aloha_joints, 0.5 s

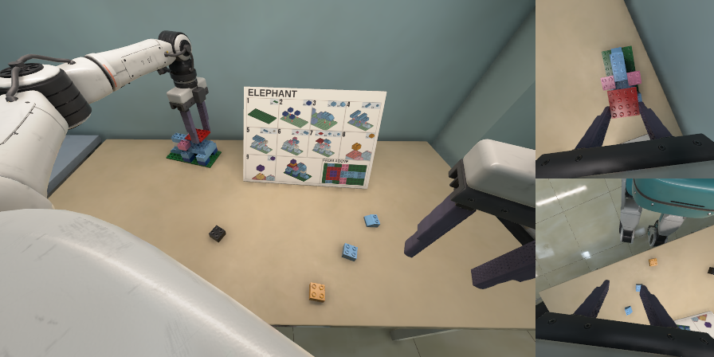R joints 107 37 -83 118 -69 99 -96, 350 -120 233, 0 0 -100, 0 100 0, 70. L joints 92 59 -91 56 -90 92 98, 527 533 117, 0 0 -100, 98 20 0, 63. Torso joints 294. Base. Head 30 47. Camera 140 40 504, 59 34 -73, 50 -87 0
[1.612, 1.025, -1.584, 0.969, -1.568, 1.600, 1.711, 0.49, 1.873, 0.644, -1.441, 2.058, -1.209, 1.724, -1.684, 0.55, 0.294, 0.000, 0.000, 0.000, 0.524, 0.813]

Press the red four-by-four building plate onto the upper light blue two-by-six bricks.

[1.592, 1.009, -1.584, 0.938, -1.565, 1.581, 1.730, 0.41, 1.872, 0.645, -1.441, 2.057, -1.208, 1.724, -1.684, 0.55, 0.294, 0.000, 0.000, 0.000, 0.524, 0.813]
